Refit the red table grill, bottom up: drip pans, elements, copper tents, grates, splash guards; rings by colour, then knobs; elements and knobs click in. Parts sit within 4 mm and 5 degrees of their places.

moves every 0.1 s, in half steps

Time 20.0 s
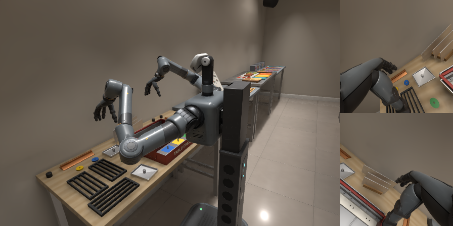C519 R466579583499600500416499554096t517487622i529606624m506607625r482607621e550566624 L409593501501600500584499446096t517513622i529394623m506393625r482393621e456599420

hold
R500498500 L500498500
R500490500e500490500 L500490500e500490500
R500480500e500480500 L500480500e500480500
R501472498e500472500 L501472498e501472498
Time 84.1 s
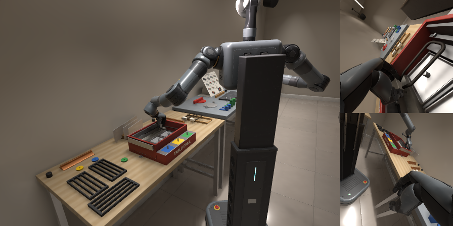C519 R669622609500600500400500492025t517526624i525568624m506568624r487541567e720565532 L477641581488595528440515422030t516477623i525433624m506428624r486457556e506559483

L497506500501510498500
L497506500501508498500
L499506502500506500500
L498506499
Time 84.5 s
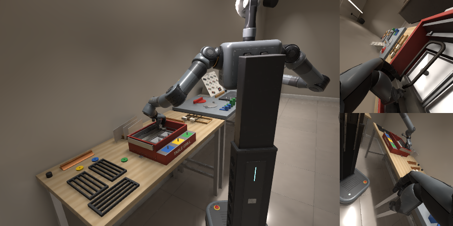C519 R669622610500600500400500492025t517526624i525568624m506568624r487541567e720565532 L476643581490595529436516425030t516477623i525433624m506428624r486457556e506560485

L500508500
L500510500
L502514501497500500500
L502518501495500504500
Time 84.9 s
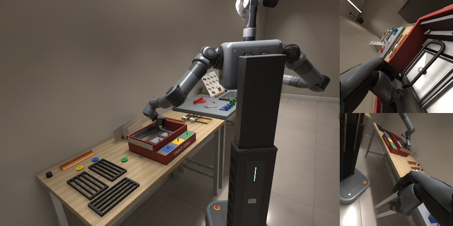C519 R669622609500600500400500491025t517526624i525568624m506568624r487541567e720565532 L477645580490596527435515425030t517477623i525433624m506428624r486457556e506561486

L500518503
L500514503
hold
hold
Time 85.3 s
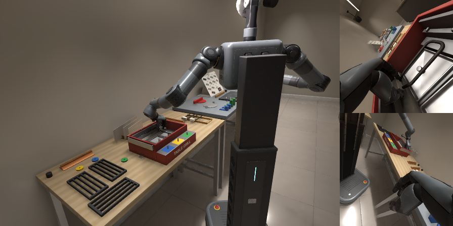C519 R669622609500600500400500491025t517526624i525568624m506568624r487541567e720565532 L477646581488596527435513425030t516477623i525433624m506428624r486457556e506561487

L499510502498500499500
hold
hold
L500518500
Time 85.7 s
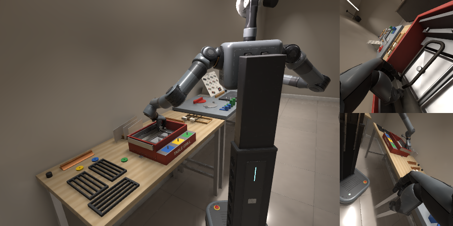C519 R669622609500600500400500491025t517526624i525568624m506568624r487541567e720565532 L477646581488596526435512425030t516477623i525433624m506428624r486457556e505561487

L500524500t509447471
L500528500t508447470m500529486
L500530503
L500532503
